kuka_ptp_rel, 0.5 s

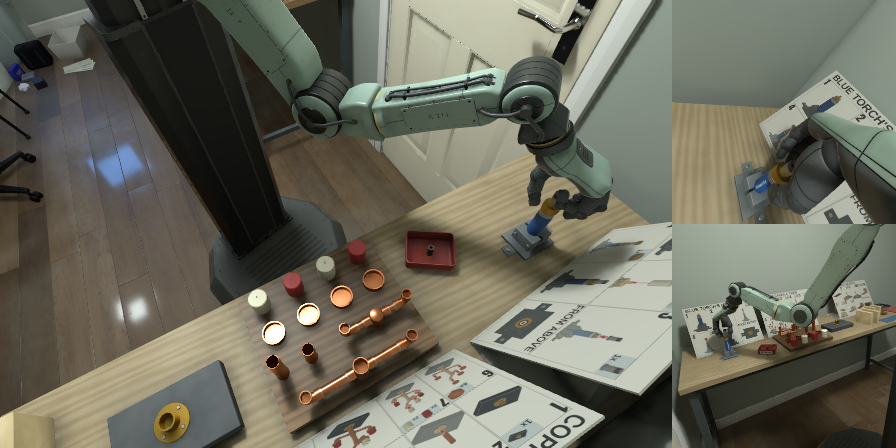R joints -23 30 85 2 -78 -2, 699 286 132, 0 0 -100, 90 43 0, 40, tips 19 26 149, 31 85 150, 8 86 150, -13 49 80. Torso joints 656. Base. Camera 733 -257 689, -44 34 -83, 69 72 -6

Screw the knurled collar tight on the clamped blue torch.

PTP_REL {A1 -0.18, A2 -0.02, A3 -0.01, A4 -0.47, A5 0.03, A6 0.59}
GRIP(8.7)
SET_thumb({thumb_x 0.1, thumb_y 5.2, thumb_z -0.8})
SET_index({index_x 0.0, index_y -7.5, index_z -0.9})
SET_middle({middle_x 0.0, middle_y -7.7, middle_z -0.7})
